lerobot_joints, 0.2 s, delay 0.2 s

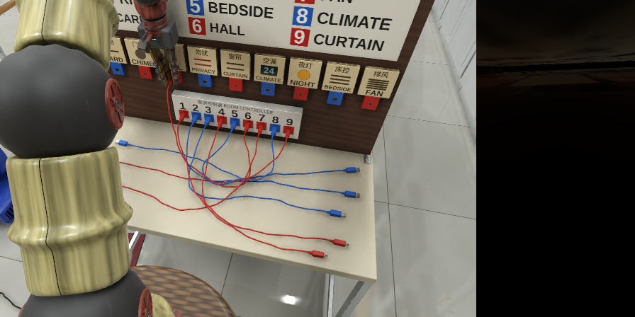R joints -14 39 19 65 -3 50 20, 768 178 234, 12 -1 -99, -7 -100 0, 20. Torso joints 313. Camera -42 -175 820, 66 12 -74, 17 -99 -1
{"j1.pos": -14.2, "j2.pos": 38.5, "j3.pos": 19.1, "j4.pos": 65.2, "j5.pos": -2.8, "j6.pos": 50.5, "j7.pos": 19.8, "grip.pos": 15, "t1.pos": 313.0}

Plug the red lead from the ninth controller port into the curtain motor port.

{"j1.pos": -15.4, "j2.pos": 34.5, "j3.pos": 19.7, "j4.pos": 68.5, "j5.pos": -1.9, "j6.pos": 50.6, "j7.pos": 15.3, "grip.pos": 15, "t1.pos": 313.1}
